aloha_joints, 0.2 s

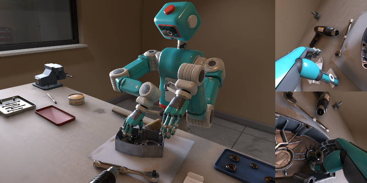R joints 80 10 -85 92 38 -93 88, 393 29 40, 0 0 -100, 99 -16 0, 37, tips 9 8 82, 14 54 83, 2 54 83, -8 55 81, -18 56 72. L joints 56 9 1 103 10 -116 1, 421 179 141, 0 0 -100, -100 0 0, 63, tips 10 8 81, 14 -69 82, 3 -70 83, -8 -70 80, -19 -69 68. Torso joints 339. Camera 879 423 432, -74 -58 -34, -63 78 2
[0.974, 0.166, 0.019, 1.792, 0.173, -2.027, 0.018, 1.00, 0.010, 0.008, 0.081, 0.014, -0.069, 0.082, 0.003, -0.070, 0.083, -0.008, -0.070, 0.080, -0.019, -0.069, 0.068, 1.400, 0.175, -1.475, 1.611, 0.665, -1.617, 1.536, 0.58, 0.009, 0.008, 0.082, 0.014, 0.054, 0.083, 0.002, 0.054, 0.083, -0.008, 0.055, 0.081, -0.018, 0.056, 0.072, 0.339]

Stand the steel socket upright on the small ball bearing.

[0.974, 0.166, 0.019, 1.792, 0.173, -2.027, 0.018, 1.00, 0.010, 0.008, 0.081, 0.014, -0.069, 0.082, 0.003, -0.070, 0.083, -0.008, -0.070, 0.080, -0.019, -0.069, 0.068, 1.454, 0.179, -1.422, 1.638, 0.719, -1.678, 1.510, 0.69, 0.009, 0.003, 0.082, 0.014, 0.059, 0.083, 0.002, 0.059, 0.083, -0.008, 0.060, 0.081, -0.018, 0.059, 0.072, 0.339]
